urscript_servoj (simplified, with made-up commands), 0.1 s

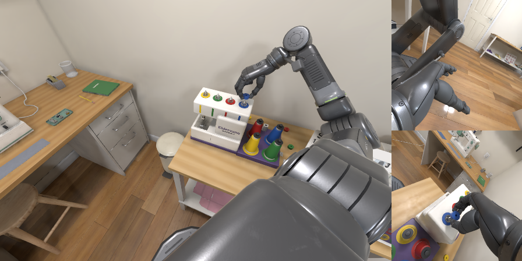R joints -5 68 36 93 98 -97 -49, 336 -519 1044, 0 0 -100, 68 74 0, 18, tips 15 31 124, 23 65 125, 5 65 124, -10 42 56, -22 41 51. L joints -2 17 -27 30 41 -93 -107, -83 334 540, -77 44 -47, 51 86 -3, 96, tips 15 12 123, 21 -106 124, 4 -106 125, -13 -107 122, -28 -104 102. Torso joints 332. Base. Head -37 49. Camera 59 -49 1420, 51 -40 -76, -61 -80 1
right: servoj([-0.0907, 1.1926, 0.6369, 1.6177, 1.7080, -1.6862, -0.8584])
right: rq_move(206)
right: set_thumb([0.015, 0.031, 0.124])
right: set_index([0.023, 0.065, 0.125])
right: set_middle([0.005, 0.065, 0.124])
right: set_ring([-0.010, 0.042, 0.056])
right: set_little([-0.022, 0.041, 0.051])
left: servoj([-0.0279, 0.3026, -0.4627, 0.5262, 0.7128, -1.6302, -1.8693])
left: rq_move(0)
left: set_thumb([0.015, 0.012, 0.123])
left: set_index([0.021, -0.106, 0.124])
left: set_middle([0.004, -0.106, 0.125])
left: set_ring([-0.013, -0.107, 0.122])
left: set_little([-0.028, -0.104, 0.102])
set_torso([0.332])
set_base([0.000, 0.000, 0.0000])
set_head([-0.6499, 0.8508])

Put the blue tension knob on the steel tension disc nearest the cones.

right: servoj([-0.0934, 1.1893, 0.6354, 1.6115, 1.7117, -1.6913, -0.8592])
right: rq_move(246)
right: set_thumb([0.017, 0.056, 0.114])
right: set_index([0.021, 0.051, 0.121])
right: set_middle([0.005, 0.053, 0.120])
right: set_ring([-0.010, 0.043, 0.056])
right: set_little([-0.021, 0.041, 0.051])
